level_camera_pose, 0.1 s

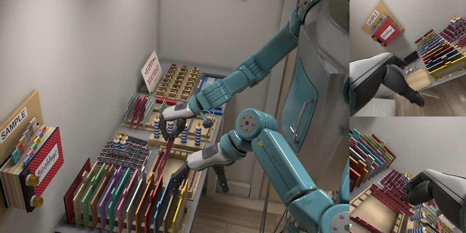R 12 861 1119, -15 99 6, -96 -16 23, 0, tips 15 40 124, 23 53 125, 6 53 125. L 87 749 777, 0 100 0, 100 0 0, 96, tips 15 12 123, 21 -106 124, 4 -106 125. Base. Camera 1016, 2 57 82, 100 -3 0
R503715530485599506404484523000t500500500i500500500m500500500 L522687444500600500600500500096t500500500i500500500m500500500 B500500500

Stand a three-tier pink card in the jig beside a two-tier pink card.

R503721530485599506404484523000t500507498i499496499m499497499
